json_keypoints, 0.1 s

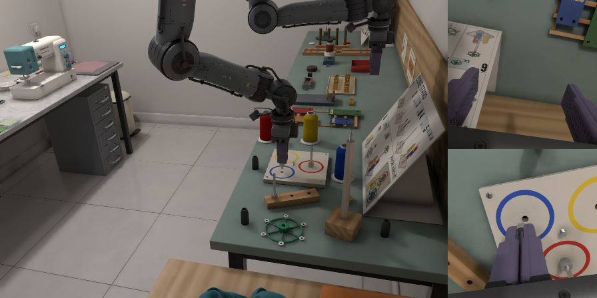R 174 -13 68, 0 0 -100, 0 100 0, 6. L 427 306 263, 0 0 -100, 0 100 0, 94. Base. Camera 347 -1099 688, -28 84 -47, 96 28 -7
{"right": {"points": [173.2, -12.7, 188.4, 173.7, -26.2, 68.4, 173.7, 0.1, 68.4]}, "left": {"points": [426.9, 306.1, 383.4, 426.9, 363.1, 263.4, 426.9, 249.1, 263.4]}, "base": [0.0, 0.0, 0.000]}

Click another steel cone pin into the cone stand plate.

{"right": {"points": [171.7, -9.4, 187.0, 172.0, -19.6, 67.1, 172.0, 0.7, 67.0]}, "left": {"points": [427.1, 306.2, 383.6, 427.1, 363.2, 263.6, 427.1, 249.2, 263.6]}, "base": [-0.1, -0.1, 0.000]}
